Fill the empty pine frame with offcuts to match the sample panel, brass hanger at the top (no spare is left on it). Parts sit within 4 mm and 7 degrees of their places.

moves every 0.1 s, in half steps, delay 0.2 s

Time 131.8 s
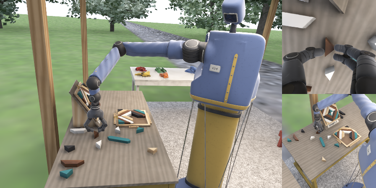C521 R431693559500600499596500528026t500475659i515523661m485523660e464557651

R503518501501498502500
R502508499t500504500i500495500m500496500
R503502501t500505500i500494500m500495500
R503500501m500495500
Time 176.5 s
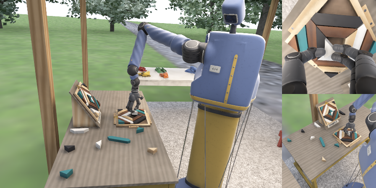C521 R495687638499600500441500419017t500479659i515519661m485517660e511520710

hold
hold
hold
hold
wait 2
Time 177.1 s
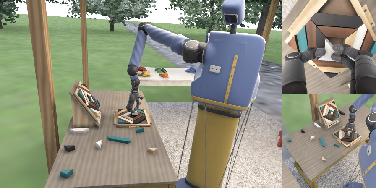C521 R495687638499600500441500420017t500479659i515519661m485517660e511520710

R502498496
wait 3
R499502498503500498500
R499504498506502494500
R500508496
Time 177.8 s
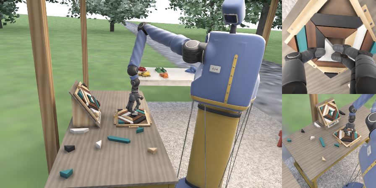C521 R495687638499600500441500420017t500479659i515519661m485517660e510520709

R500510496
R502514499
R503516501
R503518501
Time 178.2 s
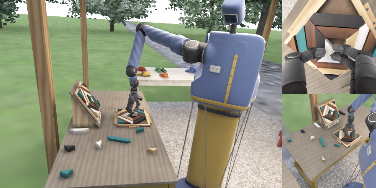C521 R495689638502600503440504420017t500479659i515519661m485517660e507522707

R506518501500502500500
R504512500e494514499
R502506499
R502502499
